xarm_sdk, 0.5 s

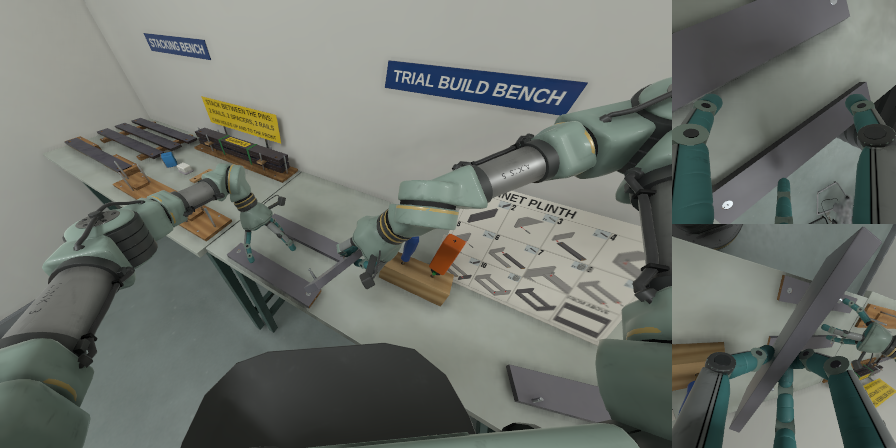R 414 -63 210, 33 35 -88, 70 53 48, 10, tips 0 -20 146, 7 6 142, -7 6 142. L 579 161 61, -22 -34 -91, -49 -77 40, 142, tips 0 82 147, 71 -41 146, -71 -41 146. Base. Camera 109 -3 621, 70 -5 -71, -7 -100 0
right.set_servo_cartesian([414.0, -62.7, 210.4, 151.5, -3.9, 129.6])
right.set_gripper_position(62)
right.move_thumb(0.0, -20.2, 146.0)
right.move_index(7.1, 6.5, 142.0)
right.move_middle(-7.4, 6.5, 142.2)
left.set_servo_cartesian([578.6, 161.3, 60.8, 156.2, 0.2, -32.6])
left.set_gripper_position(850)
left.move_thumb(0.0, 82.2, 146.7)
left.move_index(71.4, -41.0, 146.4)
left.move_middle(-71.0, -41.3, 146.2)
base.move(0.0, 0.0, 0.0)

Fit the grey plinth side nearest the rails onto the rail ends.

right.set_servo_cartesian([413.0, -63.5, 211.2, 151.4, -4.0, 129.6])
right.set_gripper_position(0)
right.move_thumb(0.0, -5.2, 139.0)
right.move_index(3.8, -3.3, 137.7)
right.move_middle(-4.3, -2.4, 138.6)
left.set_servo_cartesian([578.3, 160.6, 61.2, 156.3, 0.2, -32.6])
left.move_thumb(0.0, 81.8, 146.7)
left.move_index(71.4, -41.0, 146.5)
left.move_middle(-71.5, -41.4, 146.3)
base.move(69.8, 88.2, -2.4)
